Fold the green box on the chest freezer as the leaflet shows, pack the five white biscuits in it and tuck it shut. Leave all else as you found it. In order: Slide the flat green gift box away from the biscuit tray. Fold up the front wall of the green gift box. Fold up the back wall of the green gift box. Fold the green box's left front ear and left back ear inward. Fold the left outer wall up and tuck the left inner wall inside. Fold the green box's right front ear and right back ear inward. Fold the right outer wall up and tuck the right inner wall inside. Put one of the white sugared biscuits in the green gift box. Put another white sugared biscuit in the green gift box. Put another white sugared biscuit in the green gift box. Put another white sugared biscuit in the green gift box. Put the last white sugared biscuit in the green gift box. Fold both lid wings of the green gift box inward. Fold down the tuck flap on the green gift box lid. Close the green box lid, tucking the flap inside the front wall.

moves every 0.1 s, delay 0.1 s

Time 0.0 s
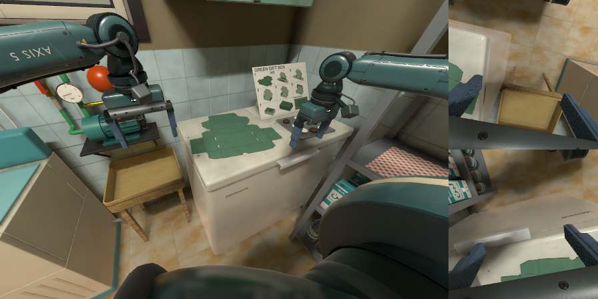C539 R569576351500600500410500457110e616522292 L453562331500600499409500458110e409517271

hold
B504498496
B515494486
B530489472
B543483460
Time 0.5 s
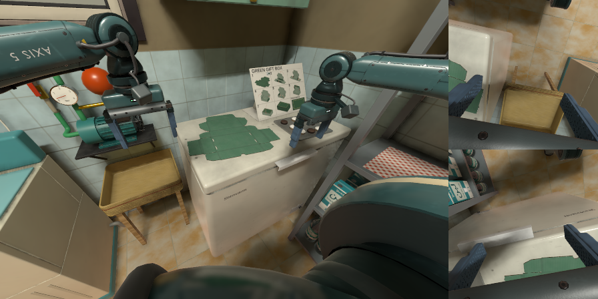C539 R569576351500600501410500457110e615522292 L453562331500600500409500458110e408517270

B551479453
B553478450
B550479452
B543482459
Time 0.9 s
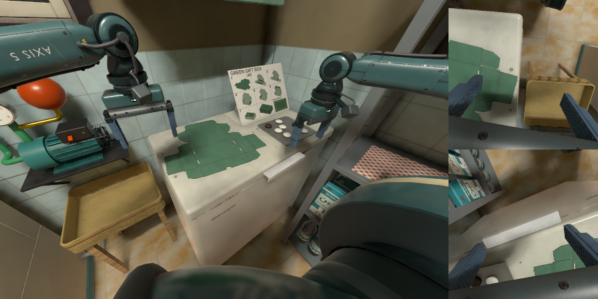C539 R569576351500600500410500457110e615522291 L453562331500600499409500458110e408517266

B532487469
B518493482
hold
hold
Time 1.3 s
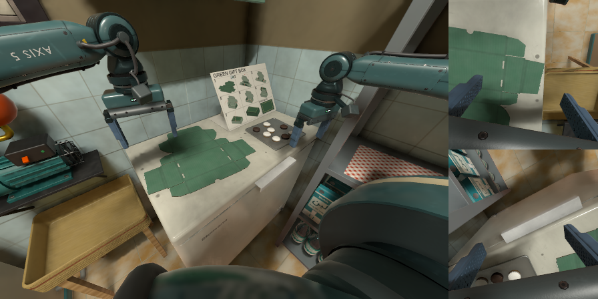C539 R569576351500600500410500457110e616522292 L453562331500600499409499458110e409517271

hold
hold
hold
hold
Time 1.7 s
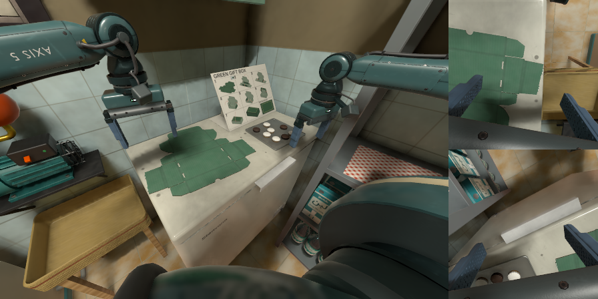C539 R569576351500600500410500457110e616522292 L453562331500600499409500458110e409517271

hold
R479500500
R457500500
R446501500
R446501500
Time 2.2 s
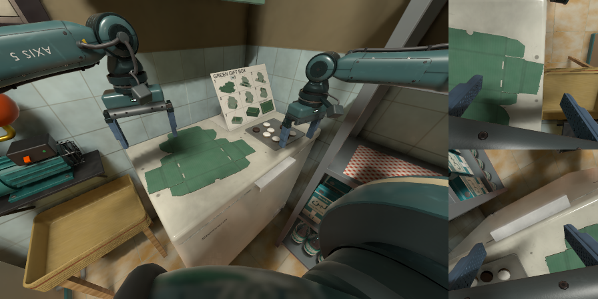C539 R558576351500600500410500457110e611516296 L453562331500600499409500458110e409517271

R447501500
R446500500
R446500500
R446500500
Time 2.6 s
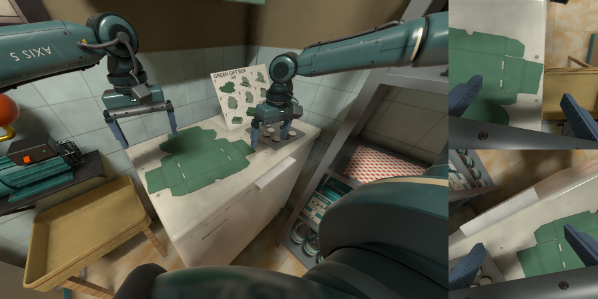C539 R533576352501600500410501457110e590502308 L453562331500600499409500458110e409517271

R446500500e460495522
R450500500e467506523
R469501500e481508515
R488500500
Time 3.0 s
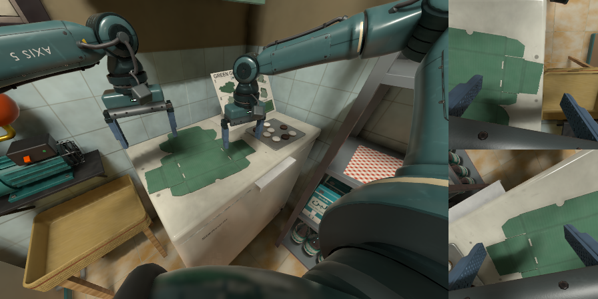C539 R513576351501600500410501457110e577502316 L453562331500600499409500458110e409517271

R499499500500500501500
hold
hold
R501500502
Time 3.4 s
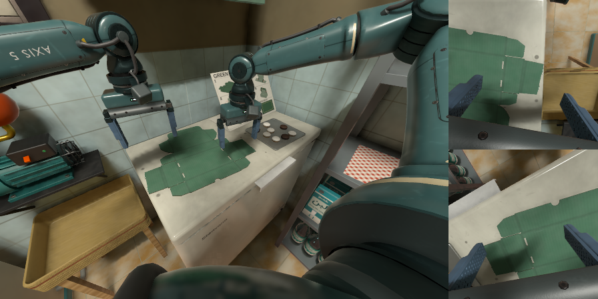C539 R513576351500600500410500457110e576502317 L453562331500600499409500458110e409517271

R503500505502499500500
R505500509504497501500
R508499513506496501500
R512499517508494501500
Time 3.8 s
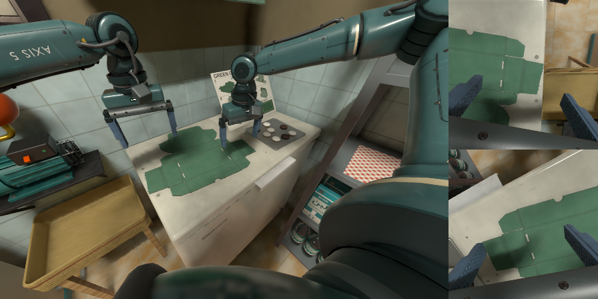C539 R514576354499600504411501455110e578502316 L453562331500600499409500458110e409517271

R514498521510493501500e511499494
R517497525512491501500e513498492
R519496528514489500500e515500492
R522496530515487499500e518503491
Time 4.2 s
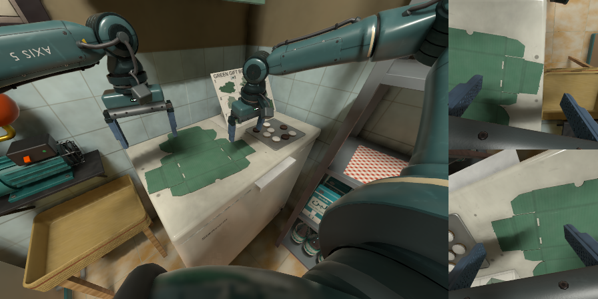C539 R522575365496598522418509444110e584503313 L453562331500600499409500458110e409517271

R524494532517486498500e520505490
R525493532518484497500e522506488
R526492532520482495500e523508488
R526491531521480494500e523509487
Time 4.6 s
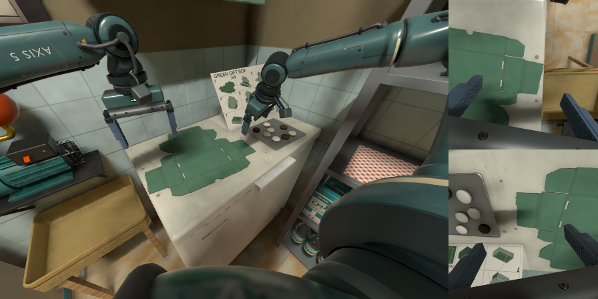C539 R531573377493591542431526433110e591504310 L453562331500600499409500458110e408517271

R525491529521478492500e524511486
R523491526522476490500e525515486
R520491522523475488500e525518486
R516490519524475487500e524520486
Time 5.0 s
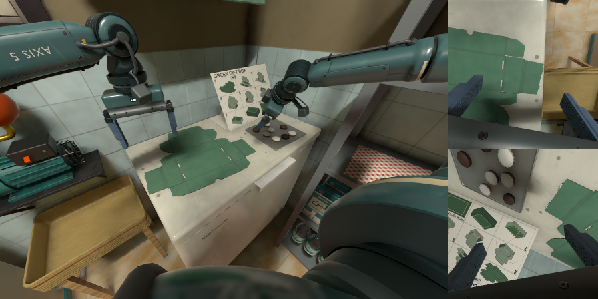C539 R543568390485572567465560428110e604511302 L453562331500600499409500458110e408517271

R512490517525474486500e523523486
R507490514526474485500e521526487
R504489511527475485500e520530488
R501488509528476485500e518532489
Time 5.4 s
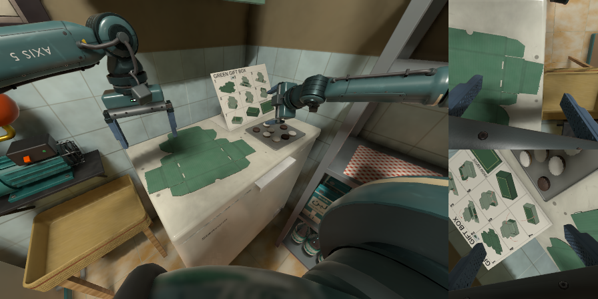C539 R547564396470549582505587451110e613522297 L453562331500600499409500458110e409517271

R498487508529478486500e515536492
R496487508529480487500e512538494
R494488508528481489500
R491492507527482489500
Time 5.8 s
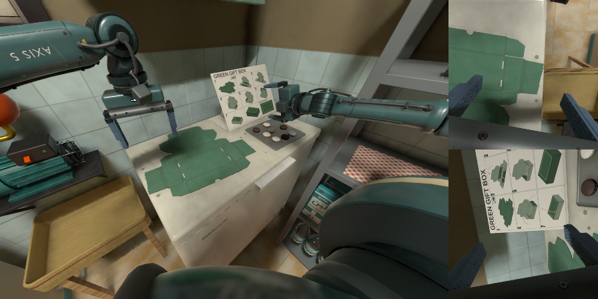C539 R545559399451521585533594495110e618537294 L453562331500600499409500458110e408517271

R487497505526483489500
R481503504524483488500
R474509501522482486500e489534514
R464513498522480483500e485533517
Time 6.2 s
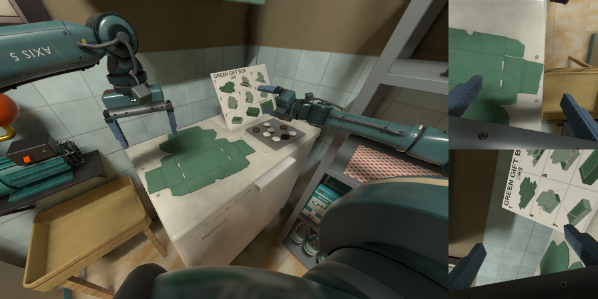C539 R539559401435505576544584531110e617549296 L453562331500600499409500458110e408517271

R458522495520479481500
R454526493519478480500
R451529490518478478500
R451532488517478476500
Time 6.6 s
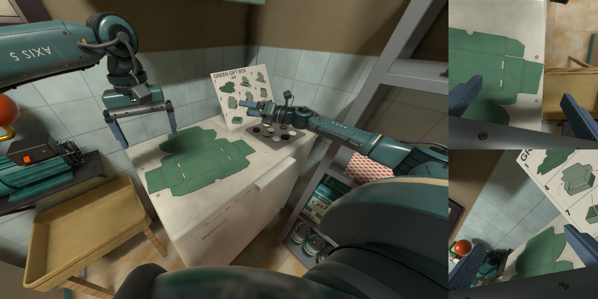C539 R520568399416507554548556567110e609562305 L453562331500600499409500458110e408517271

R453533488516478474500
R457533490516478473500
R462532492516479472500
R469531494516481471500
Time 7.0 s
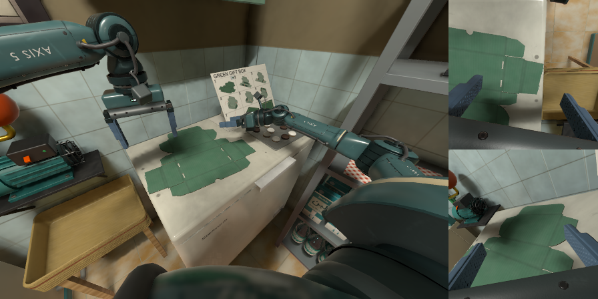C539 R500582394410531530537520591110e597566316 L453562331500600499409500458110e409517271

R476527498515482471500
R483522502515484471500
R489517506515486471500
R495512510514488472500
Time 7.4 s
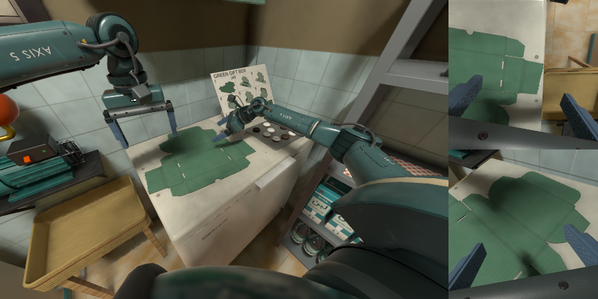C539 R490593394427566519510484598110e580561327 L453562331500600499409500458110e409517271

R500506513514491473500
R504500515513493474500
R507495516513494476500
R509491517512495478500
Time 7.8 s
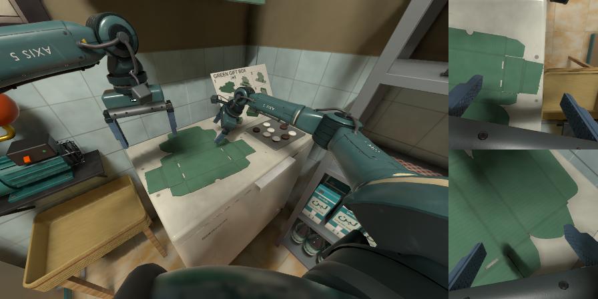C539 R491594400454585526489465593110e570553332 L453562331500600499409500458110e409517271

R509489516510497480500
R509487515509499483500
R508487513508499486500
R507487511507499488500
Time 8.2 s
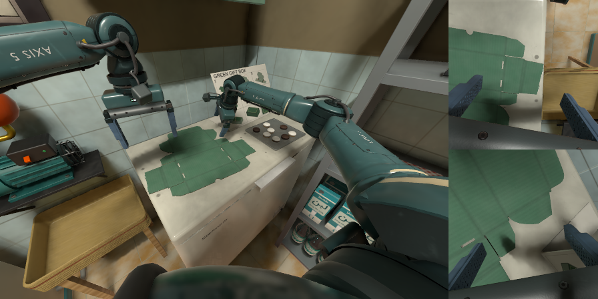C539 R495589406475590537476457587110e563547334 L453562331500600499409500458110e409517271

R506489508506500490500
R504492505504500493500
R503495503502500496500
R501498502501500499500
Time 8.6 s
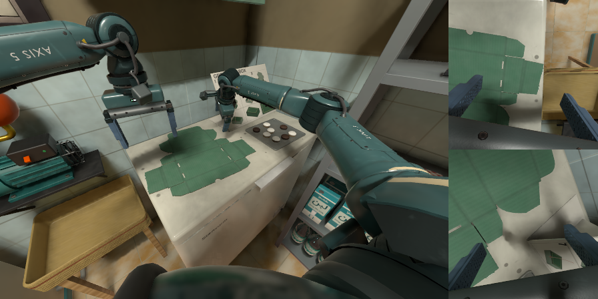C539 R497585409485589542471455584110e560544335 L453562331500600499409500458110e409517271

hold
hold
hold
L496506507502493499460
L492512514504485499460
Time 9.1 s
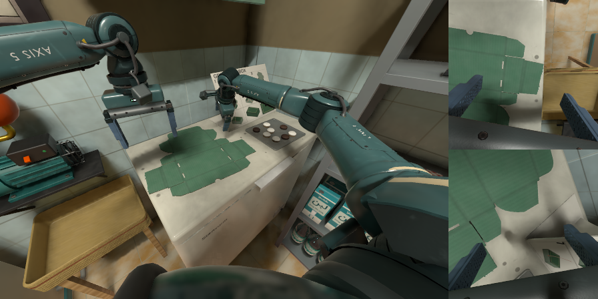C539 R497585409485589543471454584110e560544335 L453562331500600499409500458110e408517271

L490515517505481499460
L490514516505481498460
L490514516505482498461
L490514516505482498500
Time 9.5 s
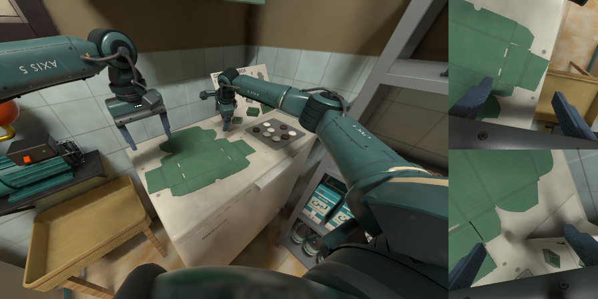C539 R497585409485589543471454584110e560544335 L449568338502600507424505435075e407521272

L490514515505482499500
L489514515504482499500
L489513515505482498500
L489514515505482498500
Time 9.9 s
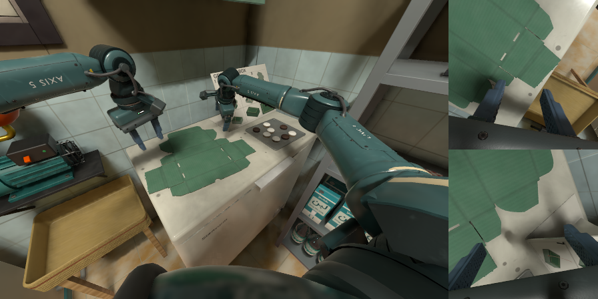C539 R497585409485589543471454584110e560544335 L445574344501599513442511419050e406523272

L488514514505482499500
L489514513505482499500
L489514513505482499500
L488514513505482498500
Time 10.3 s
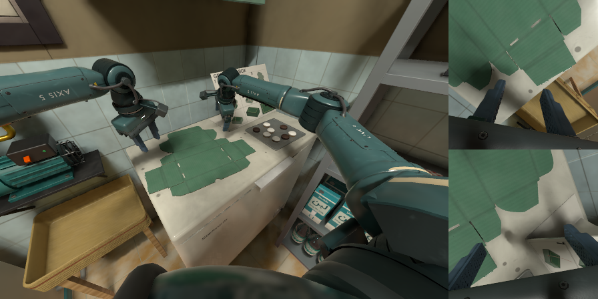C539 R497585409485589543471454584110e560544335 L440580350499598520465518408050e405526273

L488514513505482498500
L488514512505482499500
L488514512505482499500
L489514511505482498500
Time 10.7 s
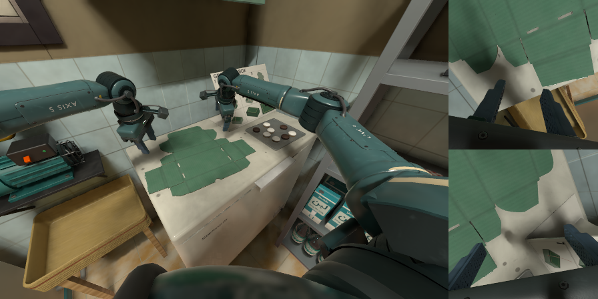C539 R497585409485589543471454584110e560544335 L434586356494596526495526404050e406529274

L488514511504482498500
L488513511505482499500e504503503
L489514510505482499500
L488514510505482499500
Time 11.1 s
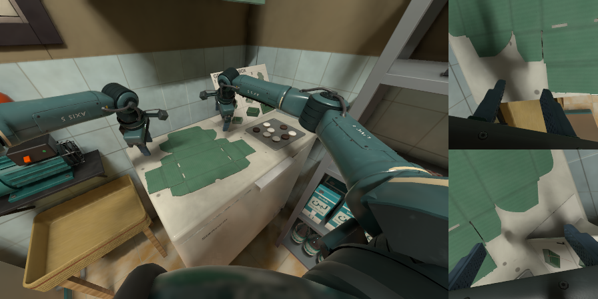C539 R497585409485589543471454584110e560544335 L430592360489595530518531407050e407531275

L488515509505482498500
L489513508505483498500
L494508505503489499500
hold
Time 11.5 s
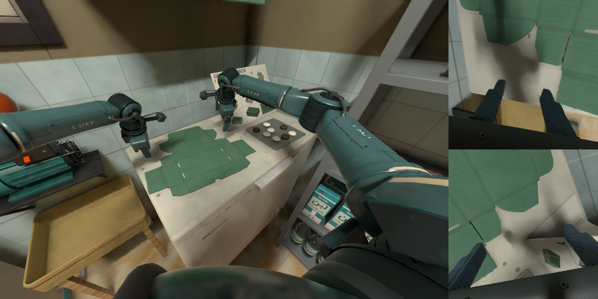C539 R497585409485589543471454584110e560544335 L425598364483593533542537417050e408534276

hold
hold
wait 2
R500499500 L500499500
Re500503500 Le501502500
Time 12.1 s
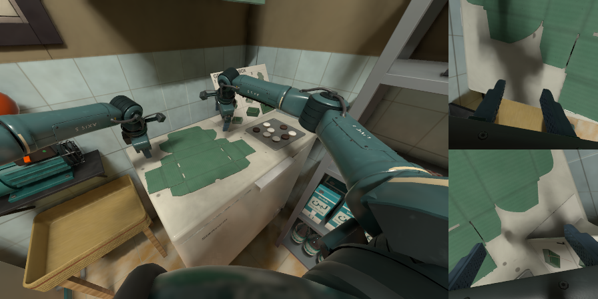C539 R497585409485589543471454584110e560544335 L425598364482593533545538419050e409535277

hold
Re498509500 L500500500e501507499
R500498500e498510500 Le501508499
Re497512500 Le501511499
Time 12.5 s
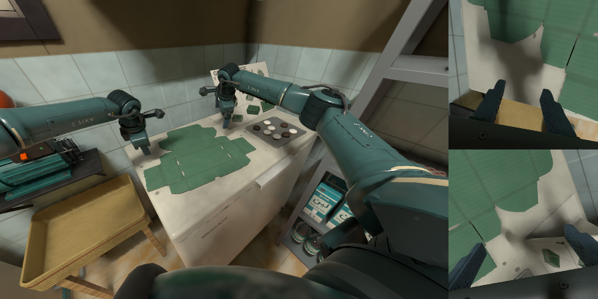C539 R497581409485589543471454584110e560541335 L425594364482593533545538419050e409531276

Re497510500 Le501510499
Re496511500 Le501511499
Re496511500 Le501511499
R500500501e496510500 Le502511499
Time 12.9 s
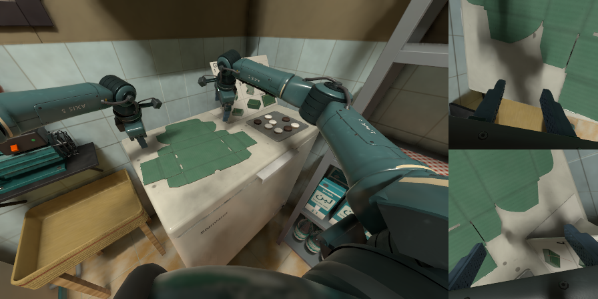C539 R497571409485589543471455584110e559538335 L425584364482593533545538419050e409528276

Re496509500 Le502510499
Re496508500 Le502509499
Re497506500 L500501500e502507500
R500501500 Le501505500
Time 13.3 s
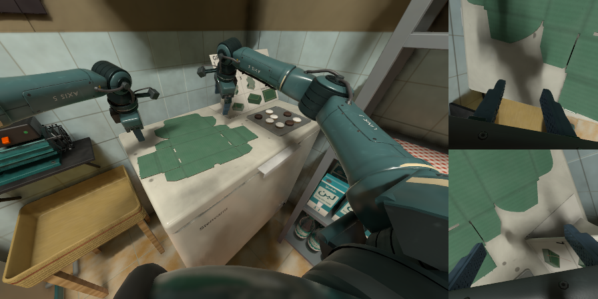C539 R497564409485589543471455584110e557534334 L425577364482593533545538419050e410525275

hold
hold
hold
hold
R498508504500500500460 L501504499
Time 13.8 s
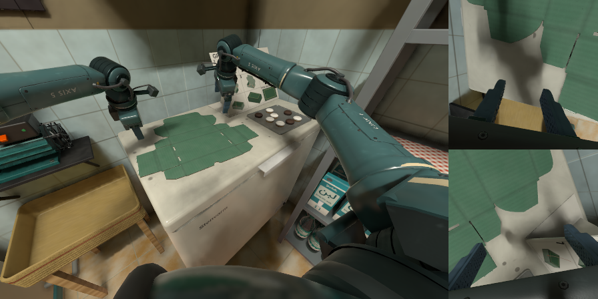C539 R497563409485589543471454584110e557534334 L425577364482593533545538419050e410524275

R496516507500500500460 L501508499
R495520509500500500460 L500510500499499500500
R495520510500499500460 L500509500
R494519510501499500460 L502509499
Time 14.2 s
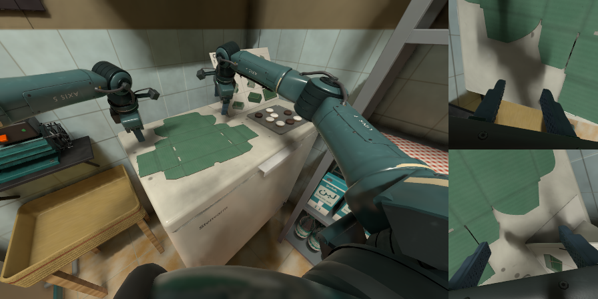C539 R496569411485589543471455584092e555536335 L425579364482593533545537419050e410525275

R495519509501500500468 L501509499
R495519509 L501509500
R495518509 L501509500
R495519509500499500500 L501509500
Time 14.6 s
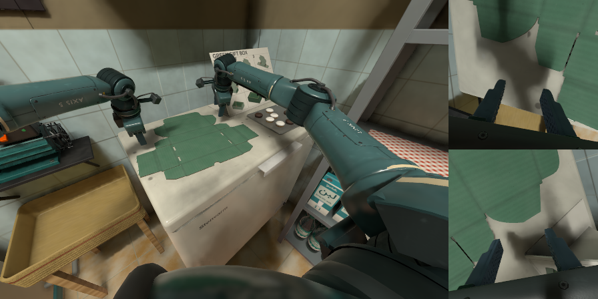C539 R493578416485589543471454584052e549541335 L425583364482593532546537419050e410527276

R495519509 L500510500
R497520506 L500514500
R498520501 L500518497499499500500
R495513491501498500500 L501512487499498500500
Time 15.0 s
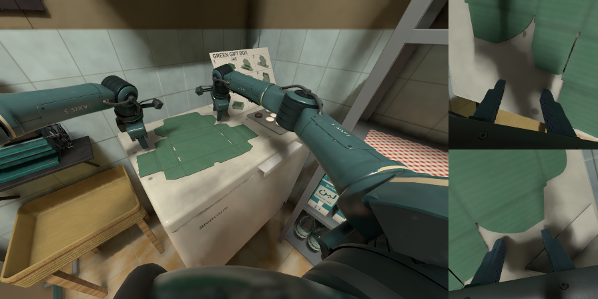C539 R491586419485589543470454584051e545544335 L425589364482593532545537419050e409530276

R491509481500497500500 L502506475500497500500
R487509472498495499500 L501506467499496500500
R485509467497495499500 L501506464498495500500
R484509468497495500500 L500506465498495500500
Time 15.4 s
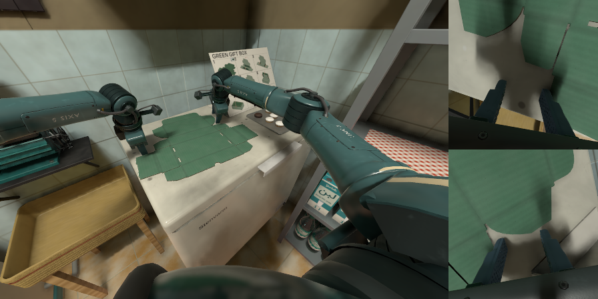C539 R490586414483588545467452581048e550545335 L426589356480592533549538421048e403527272

R484509468497495501500 L500506464498496500500
R483509468497495501500 L500506464498496500500
R483508468497495501500 L500505464498495500500
R483508468497495501500 L500505464498495500500
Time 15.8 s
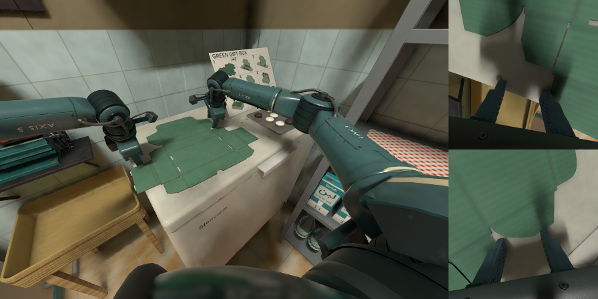C539 R485586404481588544461452579048e556545335 L427589343478592532553538425048e396523265

R483508468498495501500 L500505464498496500500
R484508468498495501500 L500505464497496500500
R485508469498495501500 L500505465497495500500e491493486
R487508471497496500500 L500502468499496500500
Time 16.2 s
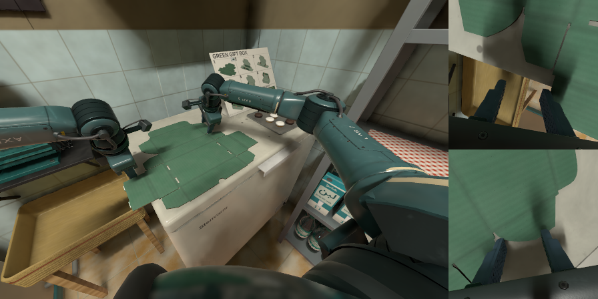C539 R480586392478588542456452576049e559545335 L427590329477593529559537428050e391521259

R489506472497496500531 L503497470500496501500
R496497480496497498500 L510486480
R502489484493498496500 L520476490
R505491476489497493500 L534478491500500501500
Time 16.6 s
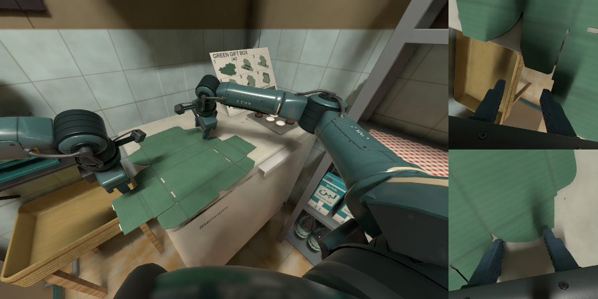C539 R476585381477590537451457575065e559543335 L430586317474593527562538431050e390516254

R507499464486497490500 L546486487501500501500
R507506457485497489500 L552492484502500501500e532483521
R507508457484497489500 L553493484502500502500
R507508458484497489500 L553493484
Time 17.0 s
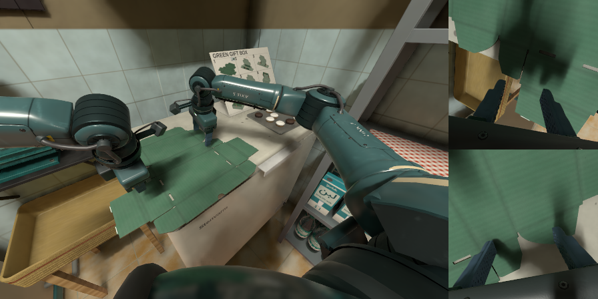C539 R479585366489598517443479580080e556542335 L449580311473592529561540432050e402509262

R506510463486497490500 L553493484501500501500
R503518477491498494500 L553493484502500501500
R501522491 L553493484
R501516498 L553493484501500501500
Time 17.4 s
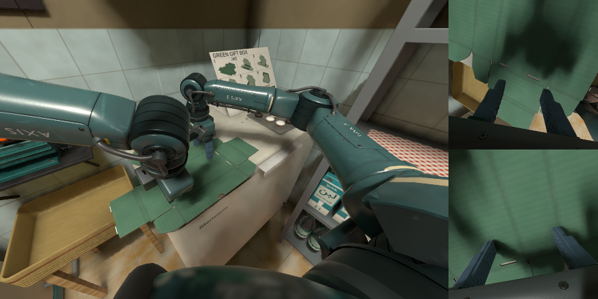C539 R480589354499600501439498579080e554544335 L472577304470590532560543433050e421504271

R501516499 L548494485501500501500
L531497491
hold
hold
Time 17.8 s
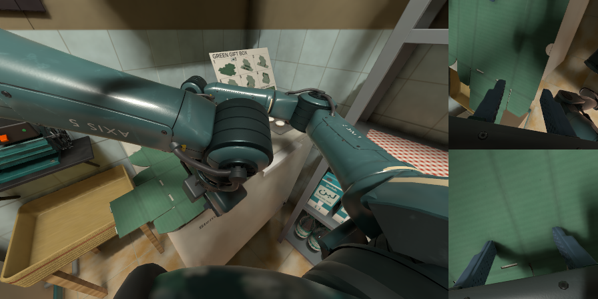C539 R480589354499600501439498579080e553544336 L488574299469589533560545434050e434503274

L499500502500500500500
hold
L499504502
L496522507499501500500
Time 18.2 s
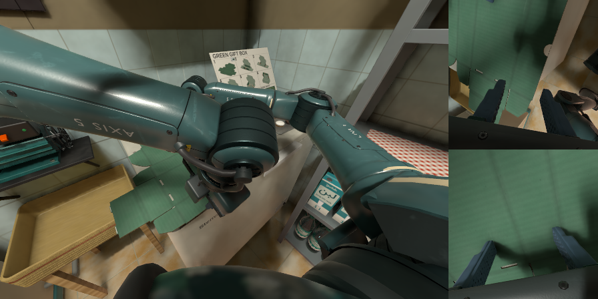C539 R480589354499600501439498579080e554544336 L488574299469589533560545434050e434503274

R501515499 L494540511499502500500
L493547512
L492542511500502499500
L491522512
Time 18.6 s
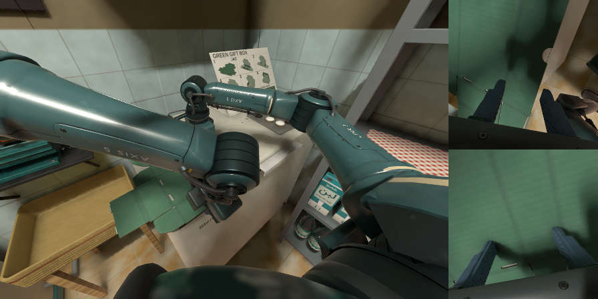C539 R480589354499600501439498579080e554544336 L486590303469589533559545433050e434511279

L491501511
L493488509
L495482508
L494480510
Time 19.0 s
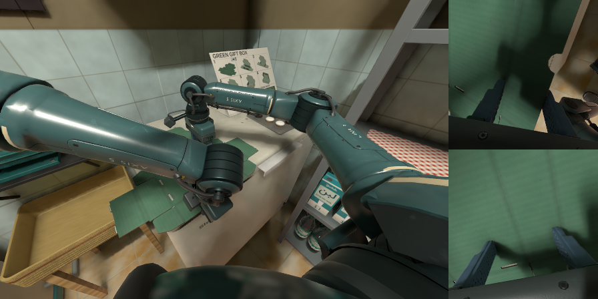C539 R480589354499600501440498580080e554544336 L483591306471590533558544431051e430510278

L493480511
L492479511e493488492
L492479511
L491482512500499500500
